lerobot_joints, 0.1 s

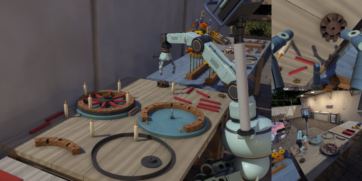R joints 27 39 49 6 82 66, 555 -279 133, 0 1 -100, -7 -100 -1, 107, tips 0 -61 147, 53 31 146, -53 31 147. Torso joints 158. Base. Camera -268 1702 753, 45 -83 -34, -88 -48 1
{"j1.pos": 27.4, "j2.pos": 39.4, "j3.pos": 49.1, "j4.pos": 5.7, "j5.pos": 82.0, "j6.pos": 66.4, "grip.pos": 75, "thumb_x.pos": 0.0, "thumb_y.pos": -61.0, "thumb_z.pos": 146.6, "index_x.pos": 53.5, "index_y.pos": 30.8, "index_z.pos": 146.3, "middle_x.pos": -53.2, "middle_y.pos": 30.6, "middle_z.pos": 146.7, "t1.pos": 158.1, "forward.pos": 0.0, "left.pos": 0.0, "turn_left.pos": 0.0}

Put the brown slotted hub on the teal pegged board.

{"j1.pos": 28.7, "j2.pos": 50.9, "j3.pos": 31.8, "j4.pos": 5.7, "j5.pos": 87.4, "j6.pos": 65.9, "grip.pos": 75, "thumb_x.pos": 0.0, "thumb_y.pos": -61.7, "thumb_z.pos": 146.6, "index_x.pos": 53.9, "index_y.pos": 31.1, "index_z.pos": 146.0, "middle_x.pos": -53.4, "middle_y.pos": 30.7, "middle_z.pos": 146.7, "t1.pos": 158.1, "forward.pos": -0.2, "left.pos": 0.2, "turn_left.pos": 0.0}
